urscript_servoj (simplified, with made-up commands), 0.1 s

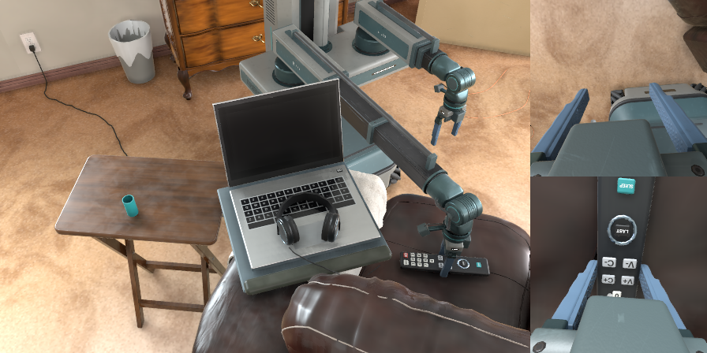R joints 0 203 203 0 -90 -53, 858 -171 497, 0 0 -100, 79 -61 0, 53. L joints 0 2 23 0 -90 0, 476 171 497, 0 0 -100, 0 -100 0, 80. Torso joints 247. Camera 1334 -925 1734, -61 29 -74, 48 88 -5
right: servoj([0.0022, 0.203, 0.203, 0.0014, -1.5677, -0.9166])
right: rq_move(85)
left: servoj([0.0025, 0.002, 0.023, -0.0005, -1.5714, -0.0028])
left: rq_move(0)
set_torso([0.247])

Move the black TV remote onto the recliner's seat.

right: servoj([0.0035, 0.203, 0.203, 0.0063, -1.5683, -0.9188])
right: rq_move(117)
left: servoj([0.0033, 0.002, 0.023, -0.0006, -1.5717, -0.0036])
set_torso([0.240])
